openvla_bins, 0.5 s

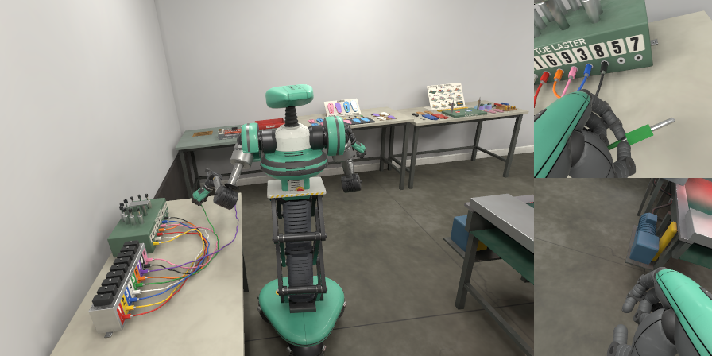R 558 -127 1980, -1 74 68, 100 6 -6, 7, tips 18 31 106, 18 63 108, 6 43 74, -10 40 66, -22 39 60. L -401 155 1908, -4 73 68, 90 -27 35, 0, tips 18 -37 106, 19 -54 108, 6 -45 62, -10 -43 55, -22 -42 51. Base. Camera 1766, -9 -91 -40

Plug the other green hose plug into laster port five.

128 128 128 128 128 128 20 128 128 128 128 128 128 128 128 128 128 128 128 128 128 128 88 137 120 126 62 95 1 128 128 128 128 128 128 128 128 128 128 128 128 128 128 128 128 128 128
